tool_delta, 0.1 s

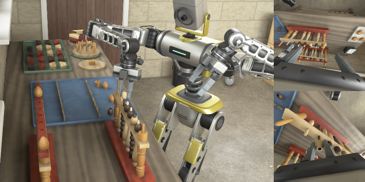R -11 666 1369, -6 99 -13, 92 0 -40, 27. L 247 523 1182, -53 85 -6, 11 0 -99, 110. Base. Camera 918, 3 43 90, 100 -6 0

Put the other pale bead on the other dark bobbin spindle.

R503500524500500500473 B500500500
